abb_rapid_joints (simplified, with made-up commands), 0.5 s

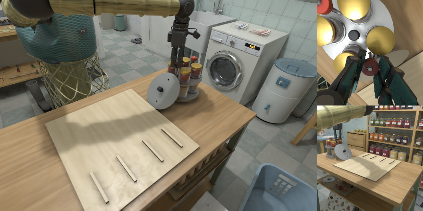R joints 106 19 76 81 107 84 -142, 832 37 204, 0 0 -100, 35 -93 0, 26. Torso joints 631. Base. Camera 1171 -624 565, -41 64 -65, 82 57 3
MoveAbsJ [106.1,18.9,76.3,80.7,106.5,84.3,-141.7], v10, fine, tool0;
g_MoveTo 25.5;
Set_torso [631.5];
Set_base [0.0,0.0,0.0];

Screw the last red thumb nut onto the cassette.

MoveAbsJ [107.3,18.7,74.5,80.9,107.9,83.0,-120.3], v20, fine, tool0;
g_MoveTo 20.1;
Set_base [0.1,0.0,0.0];
